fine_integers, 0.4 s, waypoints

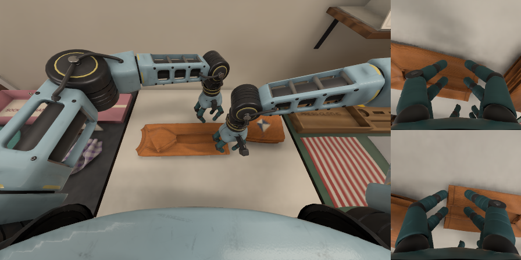R 344 -120 66, 0 -1 -100, -19 98 -1, 29, tips 18 -22 131, 19 23 131, -19 23 131, -19 -23 131. L 476 -54 73, -1 1 -100, 26 -97 -1, 30, tips 19 23 131, 19 -23 131, -19 -23 131, -19 23 131. Base. Head 0 57. Camera 124 -1 513, 54 0 -84, 0 -100 0
34373,-12035,6551,3025,-31264,86,2915,1835,-2239,13141,1857,2296,13094,-1857,2325,13075,-1857,-2293,13094,47645,-5403,7329,-31069,-4091,191,2988,1854,2298,13139,1857,-2311,13098,-1857,-2326,13110,-1857,2321,13076,0,0,0,7,9986

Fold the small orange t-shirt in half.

34718,-12024,5300,1105,-31347,61,2912,1835,-2313,13123,1857,2230,13092,-1857,2332,13077,-1857,-2225,13116,47049,-10862,5558,-31400,-874,46,2999,1851,2233,13131,1857,-2321,13094,-1857,-2340,13106,-1857,2334,13071,-4,1,0,2,9984
